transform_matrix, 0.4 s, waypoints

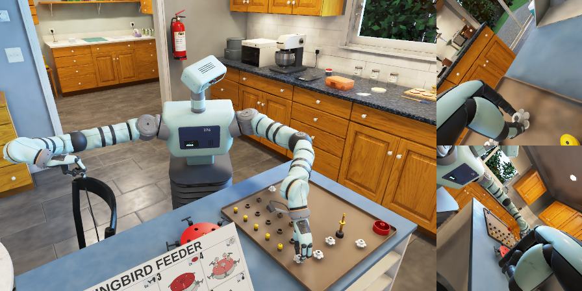R 480 -411 201, 0 43 -90, -1 90 43, 0, tips 18 37 67, 15 40 105, 5 37 63. L 736 284 31, 1 0 -100, -98 -18 -1, 5, tips 13 -26 105, 13 -51 106, 5 -37 63. Base. Camera 1383 -22 752, -89 8 -45, 9 100 -1
right matrix: -1.000 -0.006 -0.004 0.480 -0.007 0.905 0.425 -0.411 0.001 0.426 -0.905 0.201; gripper: 0.000; thumb: 0.018 0.037 0.067; index: 0.015 0.040 0.105; middle: 0.005 0.037 0.063
left matrix: 0.179 -0.984 0.006 0.736 -0.984 -0.179 0.002 0.284 -0.001 -0.006 -1.000 0.031; gripper: 0.005; thumb: 0.013 -0.026 0.105; index: 0.013 -0.051 0.106; middle: 0.005 -0.037 0.063
base: 0.000 0.000 0.000

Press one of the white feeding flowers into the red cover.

right matrix: -1.000 -0.006 -0.004 0.481 -0.007 0.905 0.425 -0.411 0.001 0.425 -0.905 0.201
left gripper: 0.000; thumb: 0.014 -0.038 0.101; index: 0.015 -0.040 0.102; middle: 0.005 -0.037 0.060
